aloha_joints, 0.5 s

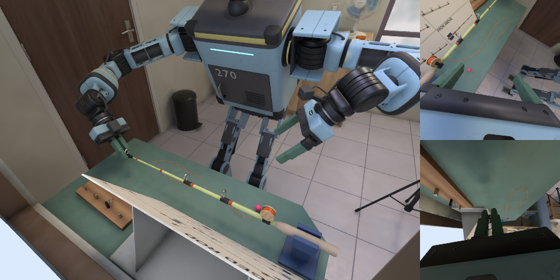R joints 97 49 -78 89 -68 54 110, 576 -165 84, 13 71 -69, -98 -3 -21, 8. L joints 98 90 -68 130 -66 55 -35, 402 281 189, 25 -62 -74, -93 -37 -1, 110. Torso joints 399. Base. Camera 874 391 562, -64 -46 -61, -55 84 -5
[1.711, 1.570, -1.186, 2.271, -1.155, 0.968, -0.610, 1.00, 1.696, 0.852, -1.354, 1.555, -1.184, 0.947, 1.917, 0.07, 0.399, 0.000, 0.000, 0.000]

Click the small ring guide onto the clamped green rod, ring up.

[1.711, 1.571, -1.186, 2.270, -1.154, 0.968, -0.611, 1.00, 1.704, 0.812, -1.370, 1.567, -1.221, 0.920, 1.974, 0.00, 0.399, 0.000, 0.000, 0.000]
